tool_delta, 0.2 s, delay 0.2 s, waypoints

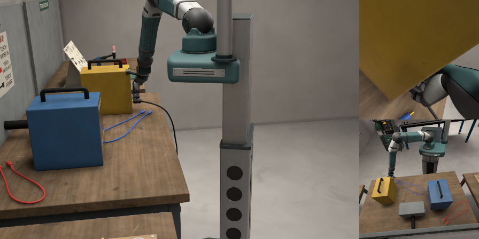R -246 594 2093, -9 98 -20, -27 17 95, 15, tips 12 33 123, 22 63 125, 4 63 125. Base. Camera 1507, -1 32 95, 100 3 0

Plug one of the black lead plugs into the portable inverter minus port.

R509499502500500498486t507531486i498480491m501488495 B500500500
